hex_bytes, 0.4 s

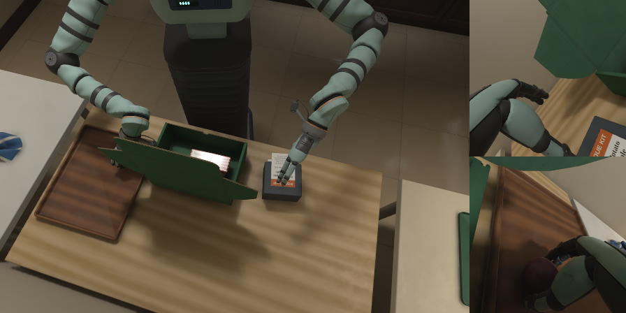R -383 873 360, 0 100 0, -83 0 -56, 52, tips 13 8 105, 18 73 105, 4 72 105. L 136 709 265, -13 97 -22, 49 26 83, 81, tips 13 10 103, 20 -89 104, 5 -89 105. Base. Camera 903, -2 92 39, 100 2 0

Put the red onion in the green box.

8017F777D80080080095980C8907E67F77997F68037BF7F7800800800800800800000800800800800800800800800800800800800
